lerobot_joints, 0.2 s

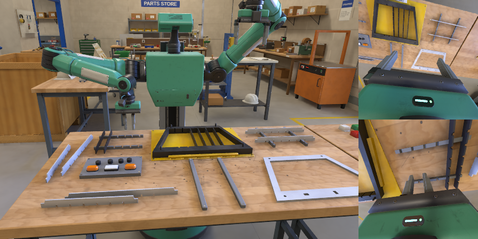R joints 116 58 -119 135 -85 75 -108, 410 -241 74, 0 1 -100, 0 -100 -1, 24. L joints 157 40 -126 90 137 -104 40, 487 276 464, 0 0 -100, 0 100 0, 110. Torso joints 585. Base. Camera 1516 -127 509, -93 10 -34, 11 99 1
{"right_j1.pos": 116.4, "right_j2.pos": 57.8, "right_j3.pos": -119.2, "right_j4.pos": 134.6, "right_j5.pos": -84.8, "right_j6.pos": 75.4, "right_j7.pos": -107.6, "right_grip.pos": 22, "left_j1.pos": 157.2, "left_j2.pos": 40.1, "left_j3.pos": -125.7, "left_j4.pos": 90.3, "left_j5.pos": 137.0, "left_j6.pos": -104.5, "left_j7.pos": 40.2, "left_grip.pos": 100, "t1.pos": 585.5, "forward.pos": 0.0, "left.pos": 0.0, "turn_left.pos": 0.0}

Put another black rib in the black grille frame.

{"right_j1.pos": 118.6, "right_j2.pos": 67.3, "right_j3.pos": -121.3, "right_j4.pos": 134.6, "right_j5.pos": -85.8, "right_j6.pos": 79.1, "right_j7.pos": -116.0, "right_grip.pos": 22, "left_j1.pos": 157.2, "left_j2.pos": 40.0, "left_j3.pos": -125.7, "left_j4.pos": 90.2, "left_j5.pos": 137.0, "left_j6.pos": -104.6, "left_j7.pos": 40.2, "left_grip.pos": 100, "t1.pos": 584.9, "forward.pos": 0.0, "left.pos": 0.1, "turn_left.pos": 0.0}
